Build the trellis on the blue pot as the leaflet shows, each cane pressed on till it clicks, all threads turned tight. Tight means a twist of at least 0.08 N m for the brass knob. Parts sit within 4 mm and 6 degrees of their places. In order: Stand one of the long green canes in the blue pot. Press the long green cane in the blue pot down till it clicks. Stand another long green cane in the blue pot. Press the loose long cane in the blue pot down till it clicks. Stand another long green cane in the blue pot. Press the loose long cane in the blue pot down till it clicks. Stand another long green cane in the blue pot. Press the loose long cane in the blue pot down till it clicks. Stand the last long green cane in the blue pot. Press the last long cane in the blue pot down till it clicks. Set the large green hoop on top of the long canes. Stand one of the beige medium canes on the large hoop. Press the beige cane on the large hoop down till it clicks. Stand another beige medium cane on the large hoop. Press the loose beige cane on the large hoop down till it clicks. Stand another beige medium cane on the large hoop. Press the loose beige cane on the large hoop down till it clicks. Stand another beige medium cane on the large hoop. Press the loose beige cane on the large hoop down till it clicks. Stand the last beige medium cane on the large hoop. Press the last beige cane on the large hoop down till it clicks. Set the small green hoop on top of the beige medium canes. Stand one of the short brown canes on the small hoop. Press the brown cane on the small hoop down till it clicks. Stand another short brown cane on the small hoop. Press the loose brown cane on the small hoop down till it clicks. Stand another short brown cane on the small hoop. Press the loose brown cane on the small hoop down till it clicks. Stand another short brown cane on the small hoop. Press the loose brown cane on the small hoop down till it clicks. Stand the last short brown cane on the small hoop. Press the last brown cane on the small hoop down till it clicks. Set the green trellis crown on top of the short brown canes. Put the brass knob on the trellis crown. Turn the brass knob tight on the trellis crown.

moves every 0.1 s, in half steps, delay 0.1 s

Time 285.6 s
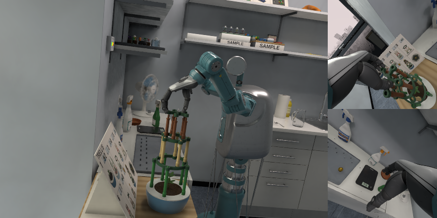C512 R543569749500600500400500508096t515488623i521606624m504606625e597562799 L517557504500600497600500498049t518482626i522419626m503418627e582548543

L500510500
L504510499
L502508499
L497508500
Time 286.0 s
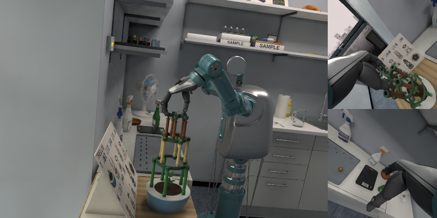C512 R543569749500600500400500508096t515488623i521606624m504606625e597562799 L518559504500600497600500498049t518482626i522419626m503418627e584550542

L498510501
L501510502
L502508499
hold
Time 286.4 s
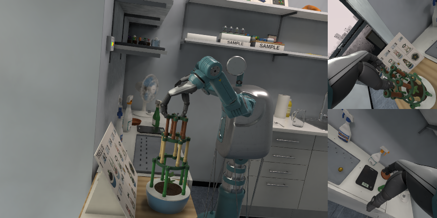C512 R543569749500600500400500508096t515488623i521606624m504606625e597562799 L517561504500600497600500498049t518482626i522419626m503418627e585552541

L500502500
L500500500
hold
L500500500
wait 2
Lt500493499i499504500m500504500
Lt500499500i500501500m500501500
Lt500501500i500499500m500499500
Lt500501500i500498500m500498500
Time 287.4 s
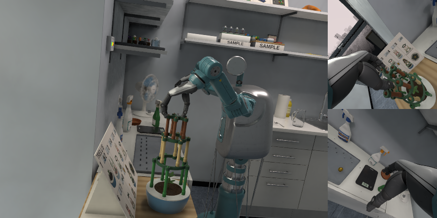C512 R543569749500600500400500508096t515488623i521606624m504606625e597562799 L518561504500600497600500498052t518484626i523418626m503416628e585552541

Lt500502500i500497500m500498500
Lt500503500i500497500m500497500
Lt499511499i500492499m501493498
Lt498512499i499491499m501493498
Lt498509499i499494499m501497498
Li499499499
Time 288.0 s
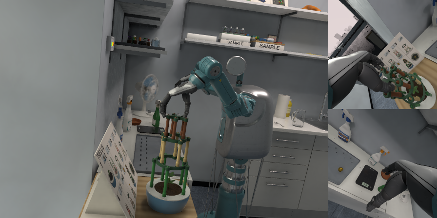C512 R543569749500600500400500508096t515488623i521606624m504606625e597562799 L518561504500600497600500498068t517492625i522410626m504410626e585552541

Li499503500m500501500
Lt499500500
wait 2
L499480498t500501500i500499500
L499462498
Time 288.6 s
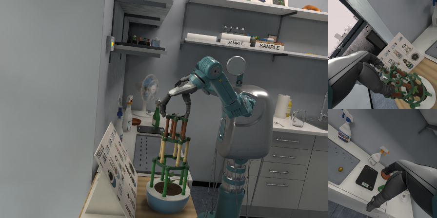C512 R543569749500600500400500508096t515488623i521606624m504606625e597562799 L518561504500600497600500499071t515496625i521411626m504410625e584550542

L498454501
L501458502
L502474499
hold
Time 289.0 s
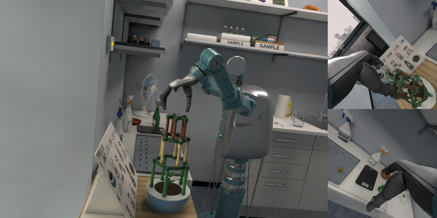C512 R543569749500600500400500508096t515488623i521606624m504606625e597562799 L517552504500600498600500498072t515497625i521410626m504410626e580542546

hold
hold
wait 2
Lt500502500i500497500m500505499
Lt500506500i498492500m500523491
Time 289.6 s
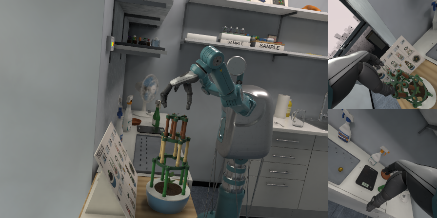C512 R543569749500600500400500508096t515488623i521606624m504606625e597562799 L517551504500600497600500498072t515497625i521410626m504410625e580542546

Lt500511499i496488499m501542469
Lt500512499i495489498m502538455
Lt500509498i496493498
Lt500505499m501506482
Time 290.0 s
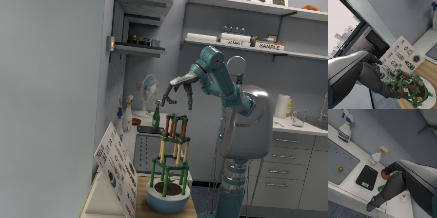C512 R543569749500600500400500508096t515488623i521606624m504606625e597562799 L517551504500600497600500498068t515507624i517397625m505451596e580542546

Lm500502493
Lm500500495
hold
hold
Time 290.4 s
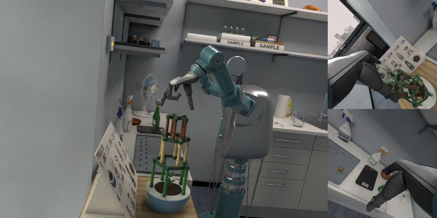C512 R543569749500600500400500508096t515488623i521606624m504606625e597562799 L517551504500600497600500498072t515512623i515394624m506457576e580542546

hold
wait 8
L499510526501500502500t500495501i500511502
L497522554501502502500t500490502i500517502
L501534579500504500500t500488501i500516501
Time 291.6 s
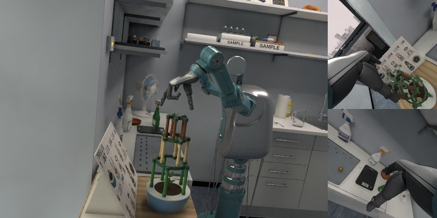C512 R543569749500600500400500508096t515488623i521606624m504606625e597562799 L517552506499600498600501499070t515511623i515397624m506456574e581545545

L503538595500506500500t500487500i500512500
L502542605502506499500t500490500i500511500e568534470
L499544607503506500500t500489500i500512500e565514480
L499546607504508499500t500488500i500505500e553504484
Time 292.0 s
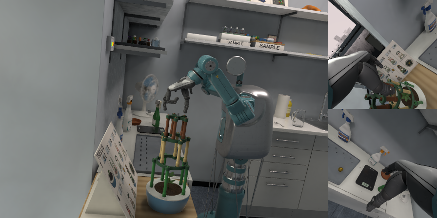C512 R543569749500600500400500508096t515488623i521606624m504606625e597563799 L517561527499600496600501495043t515495625i515418626m506456574e596558537

L500544609504508499500t500490500i500505500
L499544607503508500500t500501500
L501544606502510499500t500496500i501511499m500500498
L501544606502510499500t500498500i500501500m500501500
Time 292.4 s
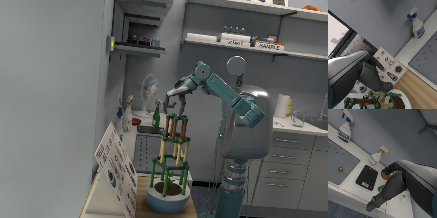C512 R543569749500600500400500508096t515488623i521606624m504606625e597562799 L517570549499600497599500489031t515487625i515425625m506456574e602558535

L498544606503510500500t500496500m500500501
L498544606503510500500t500497499
L498544603502510499500t500498500
L498542603502510499500
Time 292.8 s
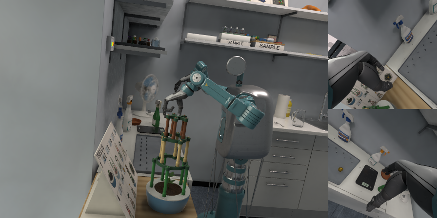C512 R543569749500600500400500508096t515488623i521606624m504606625e597562799 L517579572499600498598500482026t515482624i515426625m506456574e598561536

L500542604503510500500
L500542604503510500500
L500544604502510499500e440528527
L498544603500510500500e436530532
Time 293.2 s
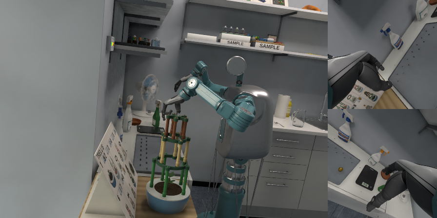C512 R543569749500600500400500508096t515488623i521606624m504606625e597562799 L517587591499600499597500476026t515482625i515425625m506456575e590565539

L498542603500510500500e434532538
L500542604500510500500
L500542604501510502500
L500544604503510500500
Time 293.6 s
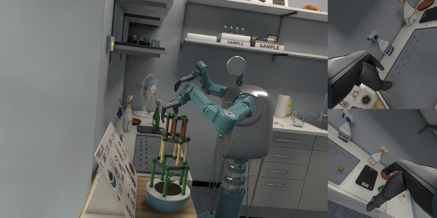C512 R543569749500600500400500508096t515488623i521606624m504606625e597562799 L516596613500600499595500469026t515482625i515425625m506456575e576572547

L498542603502510499500
L498542603500510500500
L500542604500510500500
L500544604500508500500
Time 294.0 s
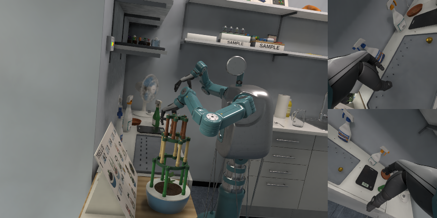C512 R543569749500600500400500508096t515488623i521606624m504606625e597562799 L516607638500600499592500462026t515482625i515425625m506456575e560583565

L500544602501508502500e460528577
L498544603503508500500e465524578
L498542603503508500500
L500542604500508500500
